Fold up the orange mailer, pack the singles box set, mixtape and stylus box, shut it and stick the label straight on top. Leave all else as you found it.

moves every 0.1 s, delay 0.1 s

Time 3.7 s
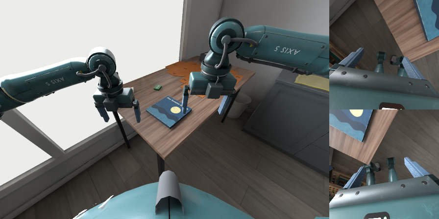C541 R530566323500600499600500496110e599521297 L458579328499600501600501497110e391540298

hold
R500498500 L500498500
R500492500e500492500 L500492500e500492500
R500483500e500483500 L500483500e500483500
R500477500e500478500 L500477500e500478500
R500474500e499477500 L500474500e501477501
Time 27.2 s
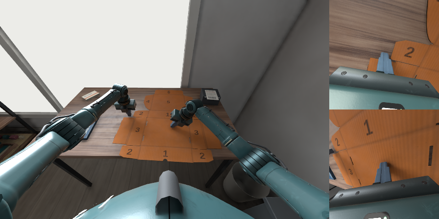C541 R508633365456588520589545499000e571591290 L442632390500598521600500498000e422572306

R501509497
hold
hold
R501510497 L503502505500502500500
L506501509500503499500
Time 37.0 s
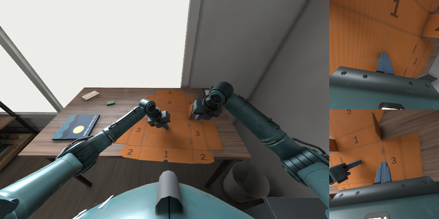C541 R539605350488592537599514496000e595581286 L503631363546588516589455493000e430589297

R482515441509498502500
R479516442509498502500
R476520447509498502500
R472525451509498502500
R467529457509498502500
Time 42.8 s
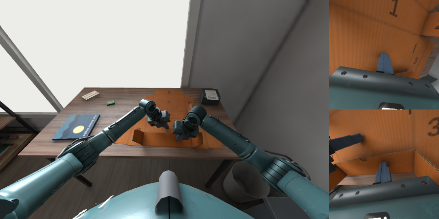C541 R515629340475596516596526496000e584592284 L503631364546587517589455493000e430589297

hold
R501506503500500500540
R501497500500500499540
R502484497500500497540
R506468494500501496534
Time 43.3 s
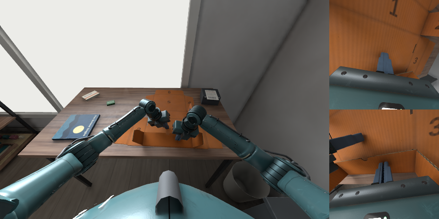C541 R514628340475595516596526496008e584592284 L503631364546587517589455493000e430589297

R507456494501501496500e504484514
R512456503501500495500
R519462516500500495500
R525474529500500495500
R529487538501501495500
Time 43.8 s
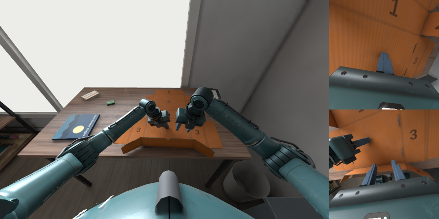C541 R520607340483597517598518496042e586583291 L503631364546587517589455493000e430589297

R530493543501501496500
R528494546501500496500
R521496549501500495500
R514498552501500495500
R508500552501500495500
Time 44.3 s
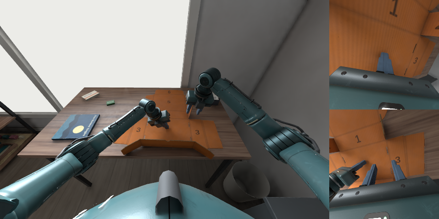C541 R534602361490598519599511495042e584572299 L503631364546587517589455493000e430589297

R505504552501500495500
R503516545501500496500
R502529535502500496500
R502536522502500496500
R500535510
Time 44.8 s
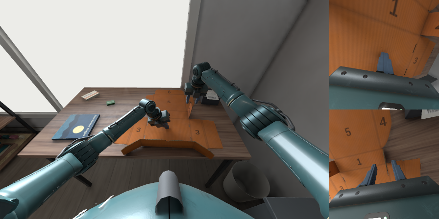C541 R538607389499598520600502494042e566561309 L503631364546587517589455493000e430589296

R500526504
R500514502
R499505501
hold
hold
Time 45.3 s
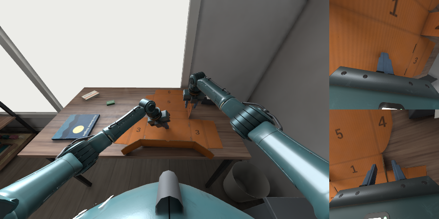C541 R538618392501598521600501494042e560563309 L503631364546587517589455493000e430589296

hold
hold
hold
R500502500
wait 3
R500501501500500500493
hold
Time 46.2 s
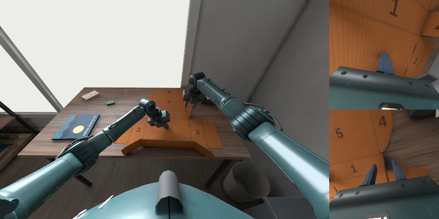C541 R538618391501598521600500494042e561563309 L503631364546587517589455493000e430589297

R500502501500500500493
hold
R500501501499500500493
hold
R500501501500500500493
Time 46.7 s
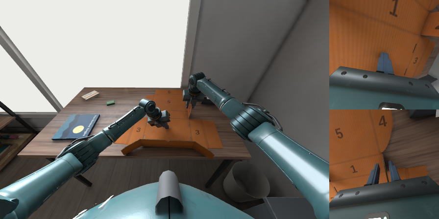C541 R538618391501598521600500494023e560563309 L503631364546587517589455493000e430589297

hold
R500501500500500500494
R500501500
R501502501500501500497
hold
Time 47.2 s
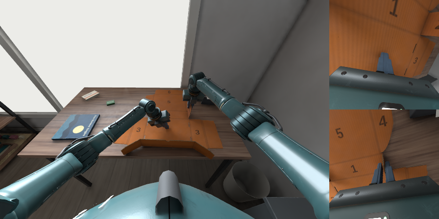C541 R538618391501598521600500494009e561563309 L503631364546587517589455493000e430589297

R501502501500500500497
hold
hold
R502502501500500499504
R502501499
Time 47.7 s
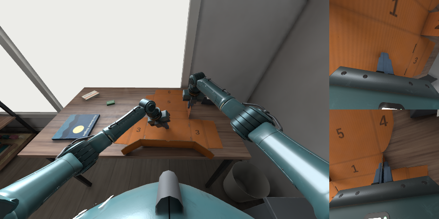C541 R537618391500598521600501494002e561563309 L503631364546587517589455493000e430589297

R501499497
R500497492501500499500
R498495486502500499500e523511492
R497495481502500500500e525511491
R496496479502499500500
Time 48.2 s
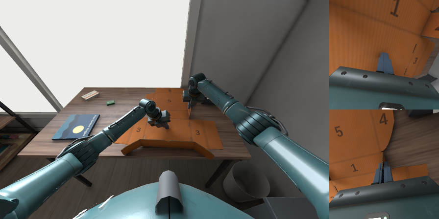C541 R537617388502597525600500493003e567567306 L503631363546587516589455493000e430589296

R495498479502499500500
R495501478501499501500
R495504478501498501500
R495507478501498501500
R495510478501498501500
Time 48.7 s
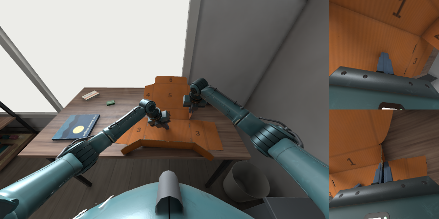C541 R536616378503595532600499492003e578574300 L503631363546587516589455493000e430589296

R495513479501498501500
R495516480501498500500
R496518482501498501500
R496521483501498501500
R496524485501498500500
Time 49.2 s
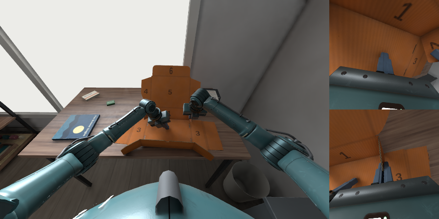C541 R536619368503592539600500492003e585580294 L503631363546587516589454493000e430589297

R496526489
R497527493499498501500
R497527497499498501504
R497527499
R497523500
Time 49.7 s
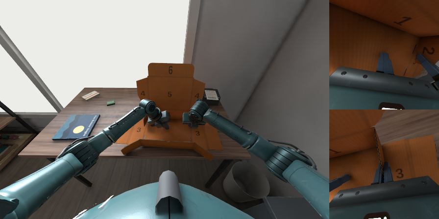C541 R535628363504591542600500492003e587585289 L503631364546587516589454493000e430589297

R498518501
R498513502
hold
hold
L499504496
